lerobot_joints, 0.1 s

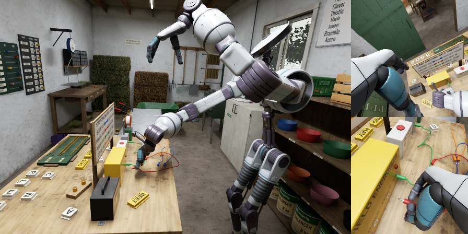R joints 73 5 -72 62 34 -96 160, 827 64 51, 39 27 -88, -13 -93 -34, 0, tips 22 43 134, 27 69 137, 9 56 78. L joints 108 36 -54 99 67 -109 51, 698 138 655, 0 0 -100, -100 0 0, 119, tips 21 14 152, 30 -130 154, 6 -130 154. Torso joints 544. Base. Camera 867 1074 643, -23 -94 -26, -97 23 6
{"right_j1.pos": 73.1, "right_j2.pos": 4.8, "right_j3.pos": -72.1, "right_j4.pos": 62.2, "right_j5.pos": 34.1, "right_j6.pos": -96.4, "right_j7.pos": 160.2, "right_grip.pos": 0, "right_thumb_x.pos": 22.1, "right_thumb_y.pos": 43.3, "right_thumb_z.pos": 134.0, "right_index_x.pos": 27.1, "right_index_y.pos": 68.7, "right_index_z.pos": 136.5, "right_middle_x.pos": 9.0, "right_middle_y.pos": 55.9, "right_middle_z.pos": 78.4, "left_j1.pos": 108.3, "left_j2.pos": 35.8, "left_j3.pos": -53.8, "left_j4.pos": 98.8, "left_j5.pos": 66.6, "left_j6.pos": -108.6, "left_j7.pos": 51.1, "left_grip.pos": 100, "left_thumb_x.pos": 21.5, "left_thumb_y.pos": 13.6, "left_thumb_z.pos": 151.9, "left_index_x.pos": 29.9, "left_index_y.pos": -129.6, "left_index_z.pos": 153.6, "left_middle_x.pos": 5.8, "left_middle_y.pos": -130.1, "left_middle_z.pos": 154.5, "t1.pos": 543.7, "forward.pos": 0.0, "left.pos": 0.0, "turn_left.pos": 0.0}

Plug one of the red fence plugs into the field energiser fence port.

{"right_j1.pos": 74.4, "right_j2.pos": 3.4, "right_j3.pos": -72.7, "right_j4.pos": 57.1, "right_j5.pos": 35.2, "right_j6.pos": -93.6, "right_j7.pos": 157.9, "right_grip.pos": 0, "right_thumb_x.pos": 25.1, "right_thumb_y.pos": 64.4, "right_thumb_z.pos": 123.0, "right_index_x.pos": 32.1, "right_index_y.pos": 46.8, "right_index_z.pos": 120.5, "right_middle_x.pos": 9.0, "right_middle_y.pos": 55.9, "right_middle_z.pos": 77.8, "left_j1.pos": 108.1, "left_j2.pos": 35.9, "left_j3.pos": -53.9, "left_j4.pos": 98.8, "left_j5.pos": 66.6, "left_j6.pos": -108.5, "left_j7.pos": 51.1, "left_grip.pos": 100, "left_thumb_x.pos": 21.5, "left_thumb_y.pos": 13.6, "left_thumb_z.pos": 151.9, "left_index_x.pos": 29.9, "left_index_y.pos": -129.6, "left_index_z.pos": 153.6, "left_middle_x.pos": 5.8, "left_middle_y.pos": -130.1, "left_middle_z.pos": 154.5, "t1.pos": 544.5, "forward.pos": 0.0, "left.pos": 0.0, "turn_left.pos": 0.0}
